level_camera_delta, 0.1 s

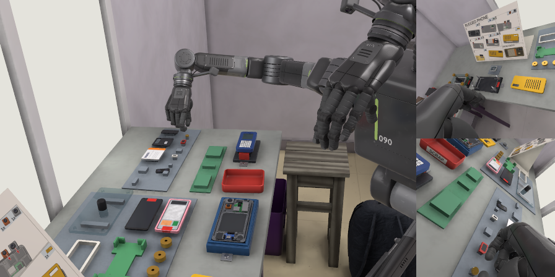R -116 619 1316, 0 100 0, -23 0 -97, 7, tips 17 31 107, 18 63 108, 6 43 74, -10 40 66, -21 39 59. L 199 317 645, 0 100 0, 84 0 55, 96, tips 15 12 123, 21 -106 124, 4 -106 125, -13 -107 122, -28 -104 102. Base. Camera 660, -3 45 89, 100 7 0

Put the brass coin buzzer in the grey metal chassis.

R499508499500500500501t500499500i500500500m500500500r500500500l501500499 L500500500500500500500 B500500500
